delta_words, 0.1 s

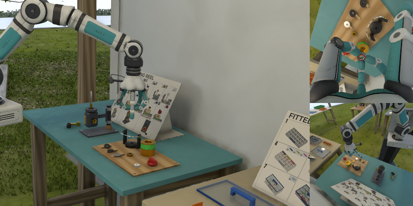R -72 468 1612, 0 100 0, 94 0 34, 19, tips 0 -17 132, 102 -33 138, 10 14 132, -10 14 132, -93 -30 143. Camera 655, 1 26 97, 100 -4 0

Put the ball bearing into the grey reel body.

R left 35 up 18 away 40 tipaway 0 close 15t500502499i500500500m498498499r502499499l500500500
